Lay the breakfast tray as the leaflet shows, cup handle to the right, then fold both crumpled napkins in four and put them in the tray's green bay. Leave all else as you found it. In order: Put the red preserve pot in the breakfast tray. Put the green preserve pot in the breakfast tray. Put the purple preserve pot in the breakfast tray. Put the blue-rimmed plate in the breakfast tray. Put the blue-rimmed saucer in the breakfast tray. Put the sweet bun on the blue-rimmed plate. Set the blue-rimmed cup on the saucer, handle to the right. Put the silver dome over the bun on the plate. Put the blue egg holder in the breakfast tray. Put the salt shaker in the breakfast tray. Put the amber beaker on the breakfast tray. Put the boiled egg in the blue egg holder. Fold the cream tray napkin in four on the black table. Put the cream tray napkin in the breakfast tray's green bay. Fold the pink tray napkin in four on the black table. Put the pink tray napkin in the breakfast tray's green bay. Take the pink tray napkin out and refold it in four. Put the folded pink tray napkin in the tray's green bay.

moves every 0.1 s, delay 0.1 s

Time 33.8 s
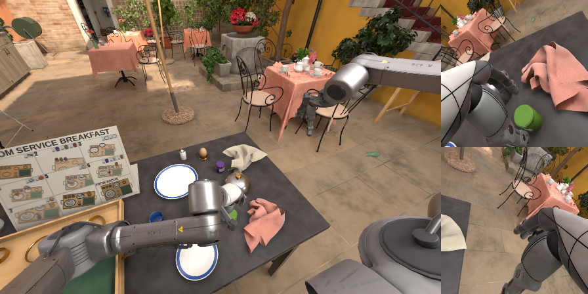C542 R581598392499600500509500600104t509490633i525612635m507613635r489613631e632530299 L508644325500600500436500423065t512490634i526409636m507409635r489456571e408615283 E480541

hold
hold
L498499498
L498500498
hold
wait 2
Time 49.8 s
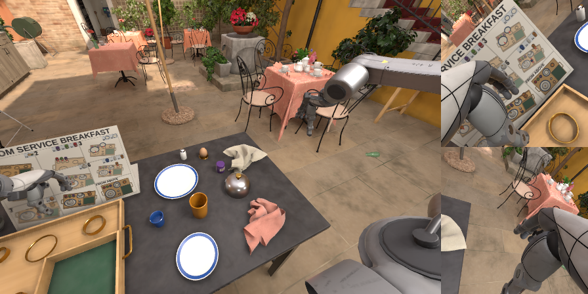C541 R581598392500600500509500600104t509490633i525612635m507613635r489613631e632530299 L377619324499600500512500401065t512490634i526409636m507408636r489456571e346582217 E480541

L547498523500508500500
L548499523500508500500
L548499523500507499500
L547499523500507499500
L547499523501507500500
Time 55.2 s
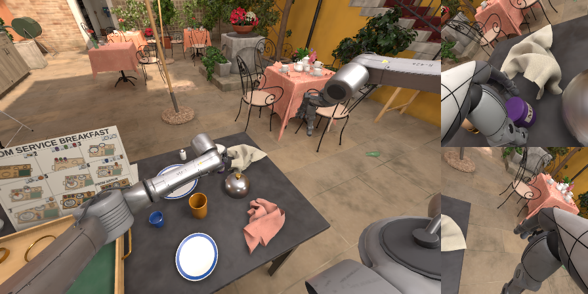C542 R581598392499600500509500600104t509490633i525612635m507613635r489613631e632530298 L497653387500600500458500409054t513484634i525414636m507414636r489456571e427602298 E480541

Lt501497500i500505500m500506500
Lt501496500i500505500m500506500
Li500505500m500506500
Lt501496501i500505500m500506500
Lt501496500i500505500m500506499
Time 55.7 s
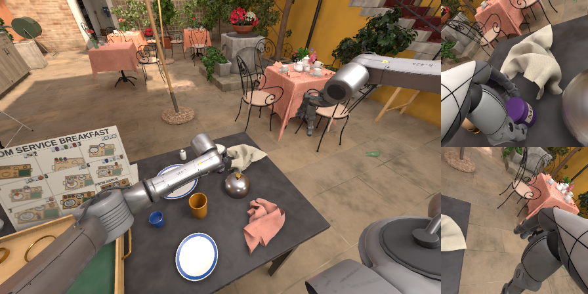C542 R581598392499600500509500600104t509490633i525612635m507613635r489613631e632530298 L497653387500600500458500409040t514479634i525423636m507424636r489456571e427602298 E480541

Lt500501500i500506500m500501499
Li500506500
Lt501493499i500502499m499504499
Lt502484497i499503498m499507498r500500497
Lt502484498
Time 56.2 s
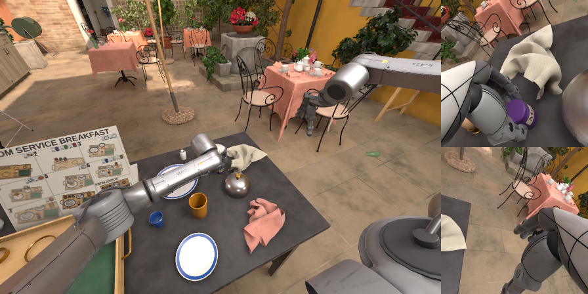C542 R581598392499600500509500600104t509490633i525612635m507613635r489613631e632530298 L497653387500600500458500409037t514479634i526427636m507426635r489456571e427602298 E480541

Lt501485497i499505499m500507498r500500497
Lt501485498i499507499m500508498r500500497
Lt501485497r500500497
Lt501485497r500500497
Lt501485497m500508497r500499497
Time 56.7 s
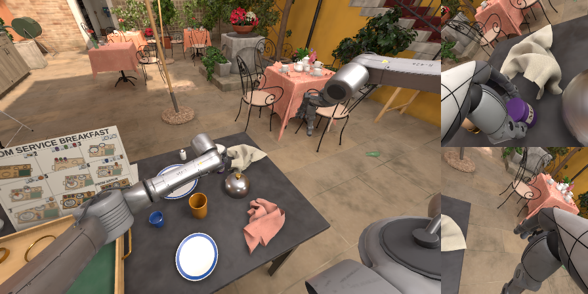C542 R581598392499600500509500600104t509490633i525612635m507613635r489613631e632530298 L497653387500600500458500409035t514477634i525426635m507426636r489456566e427602298 E480541

L499498499t501485497r500499497
L499492499t501485497r500499497
L499485498t501485497r500499497
L499475498t501485497
L499466497t501485497r500499498e494483509
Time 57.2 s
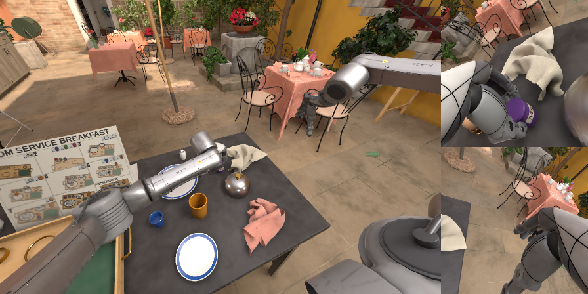C542 R581598392499600500509500600104t509490633i525612635m507613635r489613631e632530298 L497650387500600500458500409035t514477634i525426635m507426635r489455561e425601298 E480541

L497456496499501499500t501483496i499508498m500509497r500499499
L493452494t501481496m500510497
L482457488499499500500t501479495i499509497m500511496
L470467480500496500500t501479495i499509498
L460478475500495500500t501479495
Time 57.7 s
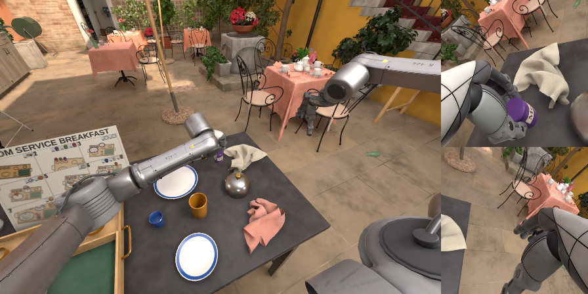C542 R581598392499600500509500600104t509490633i525612635m507613635r489613631e631530298 L492629383500600500459500409035t514477634i526426635m507426635r489454560e414593300 E480541

L456487473499495500500t501479495
L455491472499495500500t501479495
L455492472499496500500t501479495e460502479
L454493472499496500500t501480495e461500478
L454494473499496500500t501480495e462500476
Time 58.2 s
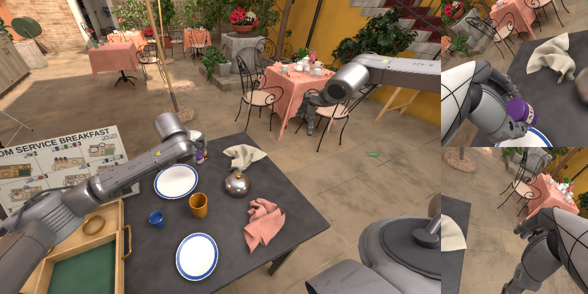C542 R581598392499600500509500600104t509490633i525612635m507613635r489613631e632530298 L470623370501600501466501406035t514477634i526426635m507426635r489454560e393596289 E480541

L454496473499496500500t501480495
L454497473499496501500t501480495
L453498473499494501500t501480495
L453499473499493500500t501480495
L453499474499491500500t501480495
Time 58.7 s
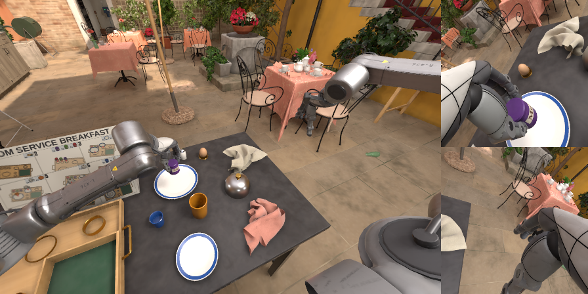C542 R581598392499600500509500600104t509490633i525612635m507613635r489613631e632530298 L445621356501600501476501403035t514477634i526426635m507426635r489454560e375598273 E480541

L452499474499491500500t501480495
L453500474499491500500t501480495
L452501474499491500500t501480495
L452501474499492500500t501480496
L453501475499492501500t501480496
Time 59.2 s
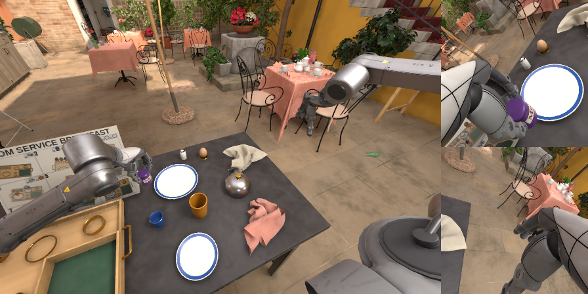C542 R581598392499600500509500600104t509490633i525612635m507613635r489613631e632530298 L423622345501600500490501400035t514477634i526426635m507426635r489454560e361597254 E480541

L453501475499492501500t501480496
L453501475500493500500t501479495e479487459
L453501475500493500500t501479495
L453501475500492500500t501480495
L454500475500492500500t501480495
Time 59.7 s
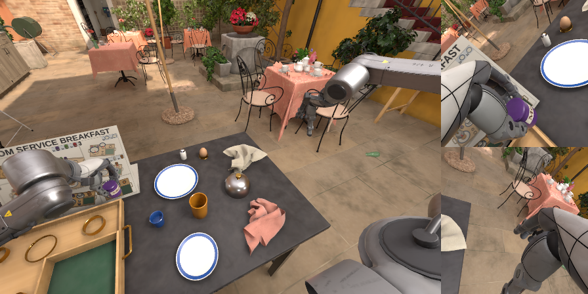C542 R581598392499600500509500600104t509490633i525612635m507613635r489613631e632530299 L397622332501600500505500400035t514477634i526426635m507426635r489454560e351591232 E480541

L453501475500493500500t501480495
L453501475499493501500t500480495
L453501475499492501500t500480495
L454501475500492500500t500480495
L453501474500492500500t500480495
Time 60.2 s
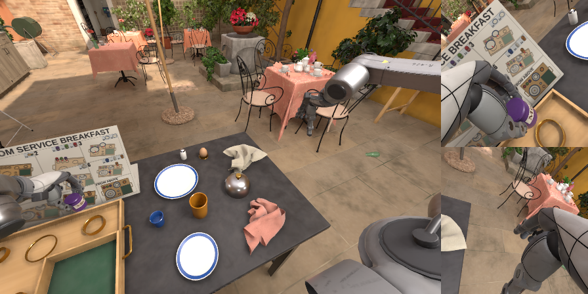C542 R581598392499600500509500600104t509490633i525612635m507613635r489613631e632530299 L376623321501600500517500401035t514477634i526426635m507426635r489454560e346582211 E480541

L453501474500491501500t500480495
L454502475500490501500t500480495
L454503476500491500500t500480495
L453504477500493500500t500480495
L453505477500495501500t500480496
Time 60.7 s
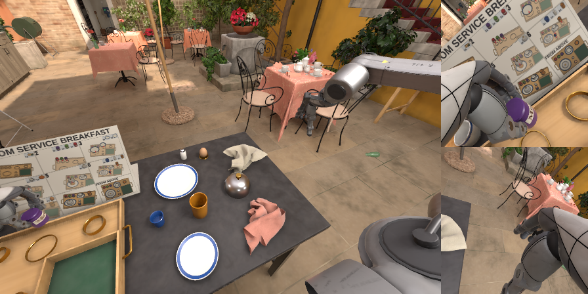C541 R581598392499600500509500600104t509490633i525612635m507613635r489613631e632530299 L352625309501600500532500405035t514477634i526426635m507426635r489454560e346570194 E480541

L454507477500497501500t500480496
L454509478500498500500t500480495e502481485
L454512479500497500500t500479495e501484491
L455515480500497501500t500480495e501493494
L459520482500497501500t500480495e501505497
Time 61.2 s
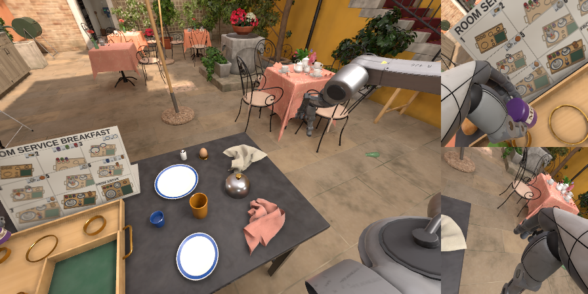C541 R581598392499600500509500600104t509490633i525612635m507613635r489613631e632530299 L325631297501600500537500407035t514477634i526426635m507426635r489454560e347562187 E480541

L472526488t500480495
L487530493t500480495
L497526497t500480495
L500518499t500480495
L501509499t500480496
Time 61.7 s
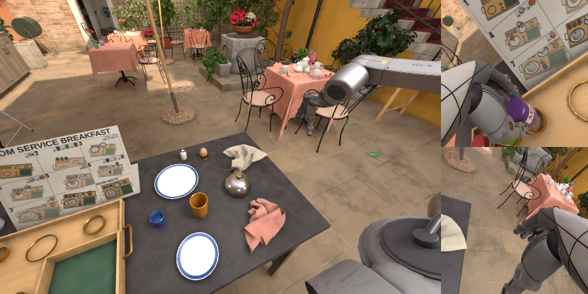C541 R581598393500600500509500600104t509490633i525612635m507613635r489613631e633530299 L317643294501600500539500408035t514477634i526426635m507426635r489454560e348570187 E480541

Lt500480496
Lt500480496
Lt500480495
Lt500480495
Lt500480495
L501499500t500480495
L502499500t500480495
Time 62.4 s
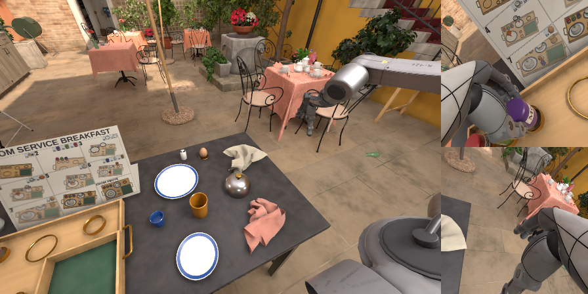C541 R581598393500600500509500600104t509490633i525612635m507613635r489613631e632530299 L317645294500600500539500408035t514477634i526426635m507426635r489454560e348571187 E480541

L502499500t500480495
Lt500480495
Lt500480495
Lt500480495
Lt500480495
L500500499t500480495
L500502499t500480495m499512495
L501504499t500480495
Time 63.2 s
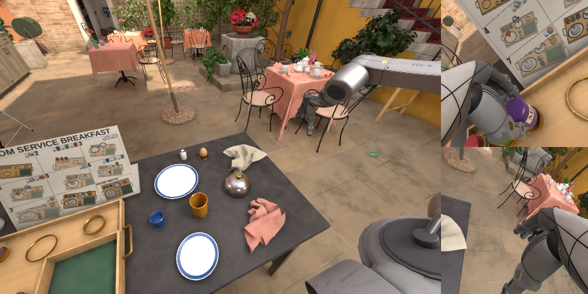C541 R581598393500600500509500600104t509490633i525612635m507613635r489613631e632530299 L318645294500600500539500408035t514477634i526426635m507426635r489454560e348572187 E480541

L501505499t500480496
L500505498t500480495m500511496
L500505498t500479495
L501505499t500479495
L501505499t500479495
